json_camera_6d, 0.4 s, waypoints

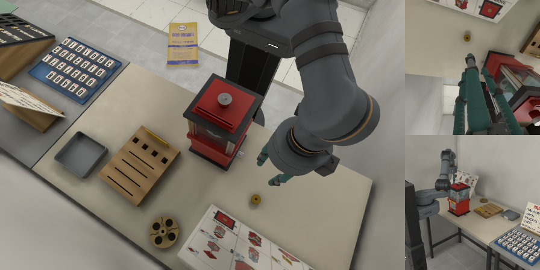R 180 89 561, 0 40 92, -91 38 -16, 50. Base. Camera 754, -1 -41 -91
{"arm": {"position": [0.180, 0.089, 0.561], "rotation": [0.416, 0.832, -0.367, -0.909, 0.383, -0.163], "gripper": 0.050}, "base": [0.000, 0.000, 0.000]}

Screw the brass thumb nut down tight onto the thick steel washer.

{"arm": {"position": [0.177, 0.193, 0.681], "rotation": [0.701, 0.649, -0.296, -0.713, 0.642, -0.282], "gripper": 0.050}, "base": [0.000, 0.000, 0.000]}
